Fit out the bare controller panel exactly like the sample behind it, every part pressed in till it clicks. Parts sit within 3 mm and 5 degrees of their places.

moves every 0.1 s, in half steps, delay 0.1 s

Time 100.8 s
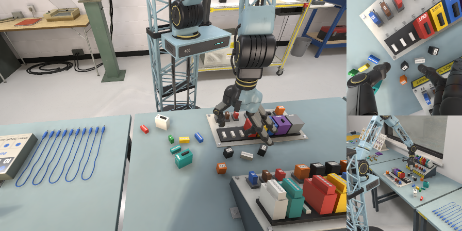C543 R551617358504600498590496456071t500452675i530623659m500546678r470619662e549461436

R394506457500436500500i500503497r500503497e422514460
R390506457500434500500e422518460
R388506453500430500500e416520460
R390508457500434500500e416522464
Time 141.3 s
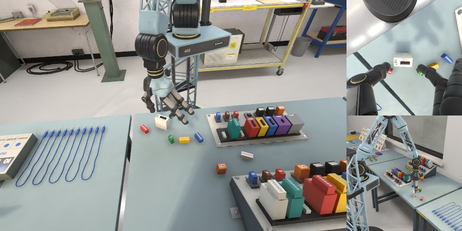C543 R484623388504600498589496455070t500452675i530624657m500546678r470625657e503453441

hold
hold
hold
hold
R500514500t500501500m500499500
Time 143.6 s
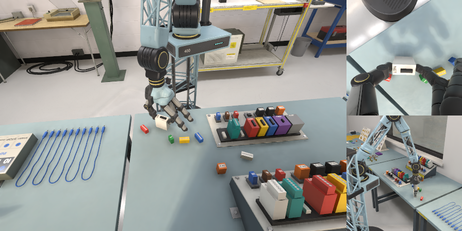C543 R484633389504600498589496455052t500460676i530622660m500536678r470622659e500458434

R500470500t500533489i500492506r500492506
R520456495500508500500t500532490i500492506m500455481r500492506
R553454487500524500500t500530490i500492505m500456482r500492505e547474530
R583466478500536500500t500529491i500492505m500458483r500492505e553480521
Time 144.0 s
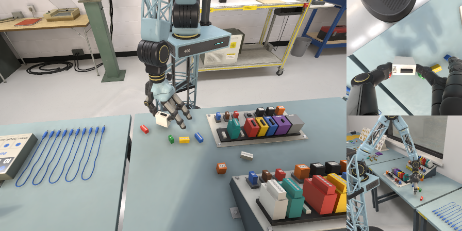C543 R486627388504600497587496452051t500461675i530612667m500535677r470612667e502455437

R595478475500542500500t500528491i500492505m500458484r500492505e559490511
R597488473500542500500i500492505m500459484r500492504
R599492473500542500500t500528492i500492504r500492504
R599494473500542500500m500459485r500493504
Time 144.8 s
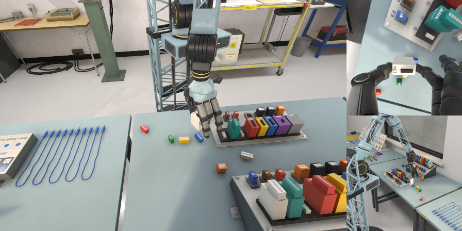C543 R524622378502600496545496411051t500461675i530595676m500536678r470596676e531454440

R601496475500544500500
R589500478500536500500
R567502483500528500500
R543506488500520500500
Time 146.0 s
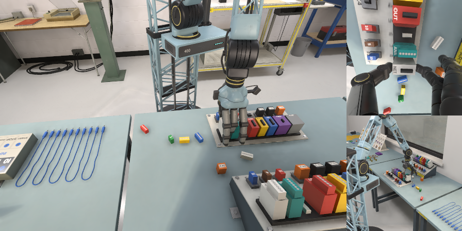C543 R549624372501600496510496401051t500461675i530595676m500536678r470595676e553460440

R500502500
hold
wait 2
R502502502
R504506502
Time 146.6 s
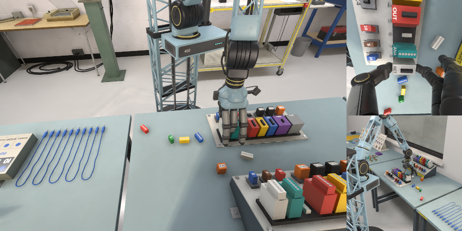C543 R549625372501600496510496401051t500461675i530595676m500536678r470595676e553460439

R504508504500498500500
R504506502
R502508502
R502510500
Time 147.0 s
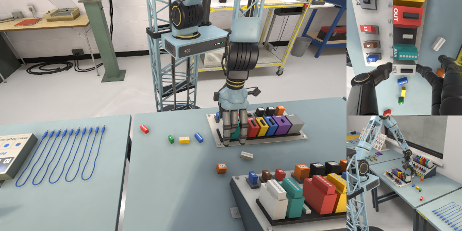C543 R550626372501600496510496401051t500461675i530595676m500536678r470595676e553461439

R500514500
R500516500
R500522500
R500524500
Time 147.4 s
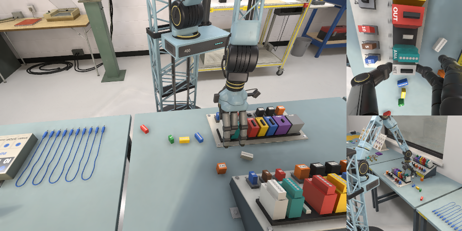C543 R550628372501600496510496401051t500461675i530595676m500536677r470595676e554462437

hold
hold
Rt500527492m500458484
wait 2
Rt500514497m500478494
R498510500t500500501m500499500
R498508500t500499500m500500501
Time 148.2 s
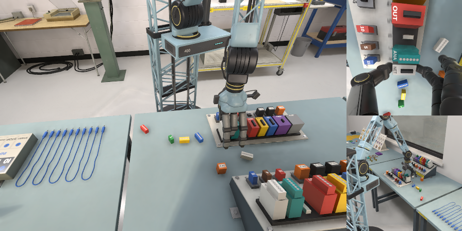C543 R550630372501600496510496401052t500461675i530595676m500536677r470595676e554463436

R498504500
R500498500t500500499m500499500
R500490500t500499499m500500499
R500476500t500496500i500502499m500504499r500502499
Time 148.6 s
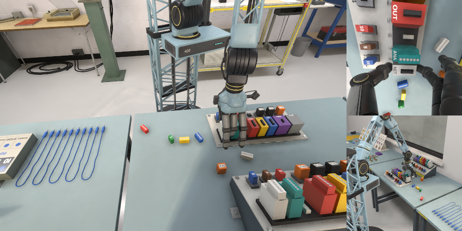C543 R550630372501600496510496401056t500459675i530595676m500538678r470595676e554463436

R494460500500498500500t500493500i500514493m500507499r500514492
R470456495502488500500t500494501i500520489m500506500r500520489e481478519
R439468491504476500500t500497501i500516490r500518489
R413498486504466500500i500515489m500501501r500513491
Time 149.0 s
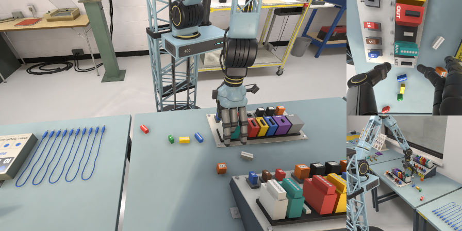C543 R546623372501600496516496401068t500453675i530610668m500544678r470611667e552459440

R403524489504462502500i500511491r500511492
R415536490502466502500i500508494r500508494
R437534491502472502500i500505497
R458526494500482500500r500501499
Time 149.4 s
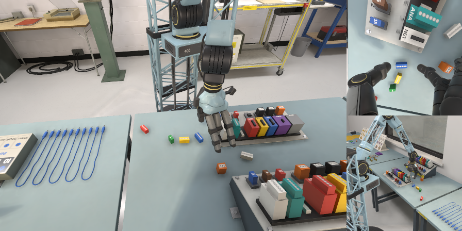C543 R529627369501600499539498408069t500453676i530623658m500545678r470624658e540460433

R472522497500488500500
R484518499500494500500
R492516498i500501499r500502498
R498512498r500503497
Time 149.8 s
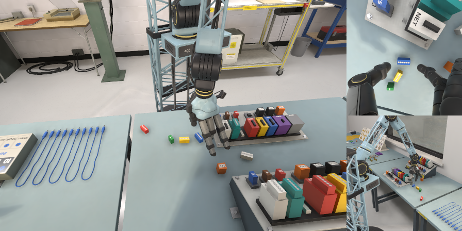C543 R524631369501600499546499411069t500453676i530624658m500545678r470622659e534463428

R500510500
R500506500
R500504500500498500500r500504496
hold
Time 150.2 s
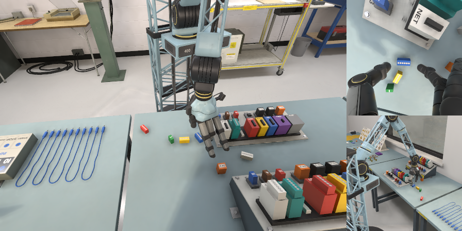C543 R523633368501600499546499411069t500453676i530623658m500545678r470622659e534464427

hold
R500506502t500502500m500498500r500503498
R500512502t500505500m500495500
R500518502t500505500m500495500
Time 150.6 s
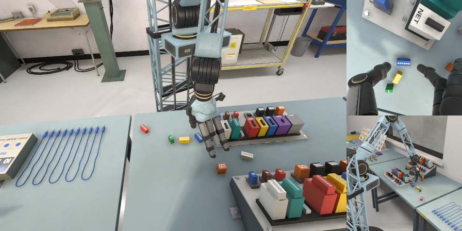C543 R523634369501600499547499412067t500454676i530623658m500544678r470623658e534465426

R500518500t500505500m500495500
R500520500t500505500m500495500
R498518500t500501500m500498500
R498514500t500509498i500499500m500487497r500497502
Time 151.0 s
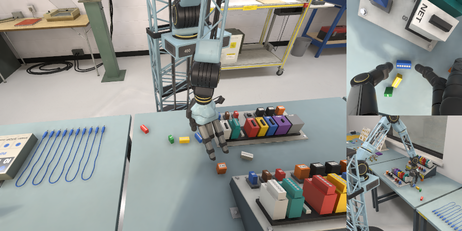C543 R524638369501600499547499412056t500459676i530623658m500538678r470624657e533467424

R500510500t500502500i500501499m500498500r500501500
Rt500504499m500494499r500501500
Rt500499501i500503497m500504501r500502499
Ri500504496
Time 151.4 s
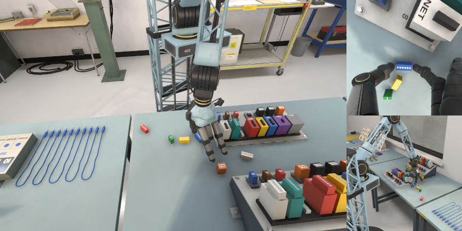C543 R523640369501600499547499412045t500463675i530621660m500532677r470625656e533468422

Ri500504496
hold
Rt500504500i500504496m500496500
Rt500505500m500495500
Rt500505500m500495500
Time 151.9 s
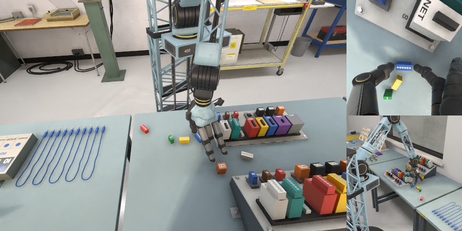C543 R523640369501600499547499412048t500463676i530621661m500534678r470625657e533468422

Rt500506500m500495500
Rt500505500m500495500
Rt500506499i500504496m500491498r500499500
Rt500518494i500501499m500473490r500496503
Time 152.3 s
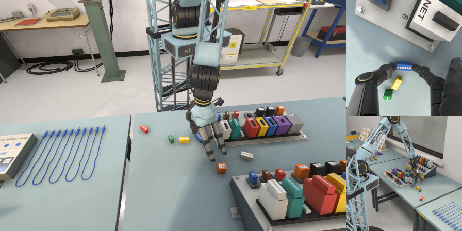C543 R523640369501600499547499412039t500468676i530620661m500530678r470625657e533468422

Rt500528488i500498502m500458479r500493506
R500488500t500528488i500495504m500458480r500492506
R500468500t500528489i500494505r500492506
R510442502500502500500i500493505r500492506
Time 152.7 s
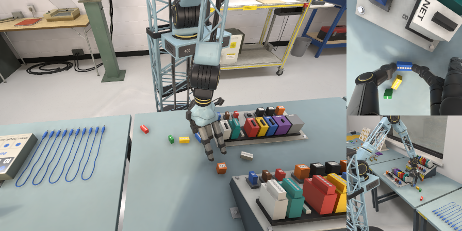C543 R523638369501600499547499412035t500470675i530615665m500528677r470616664e533468423

R526420505500506502500r500492505
R552410504500510502500i500497502r500492505e547454572
R582416506500512500500r500492505e560460573
R604432507502516500500r500492505e563472565
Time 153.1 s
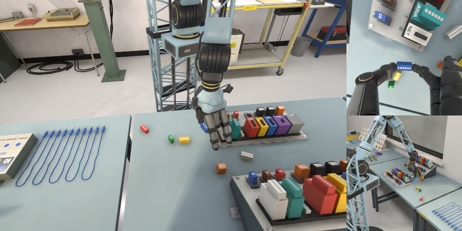C543 R530623369500600498543499410035t500470675i530606671m500528677r470607670e538459434

R617448508502518500500r500492504e565482553
R623464510502518500500
R627474510500518500500r500495502
R629484510500518500500
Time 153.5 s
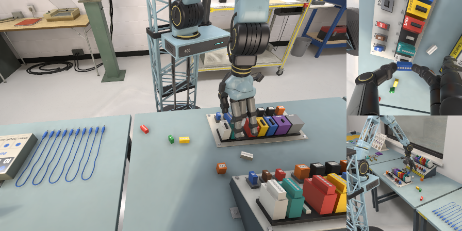C543 R554613372500600499531499405035t500470675i530606672m500528677r470598675e550455445

R631490510500518500500
R627498510500518500500
R623506508500518500500
R606512507500516500500
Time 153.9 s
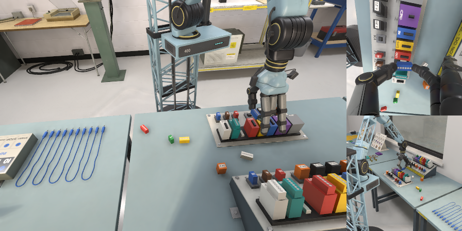C543 R580611373500600499519499402035t500470675i530606672m500528677r470596676e563457451

R582514506500512498500
R556514505500508498500
R536512502
R522512503500502500500
